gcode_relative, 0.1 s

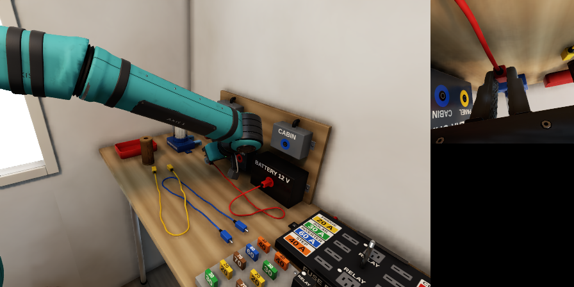R 629 277 50, -20 69 -69, -96 -28 0, 13. Camera 441 -390 436, 26 86 -43, 96 -27 3

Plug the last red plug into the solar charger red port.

G91 G1 X0.0 Y0.0 Z0.0 A0.0 B0.0 C0.0 S0.3
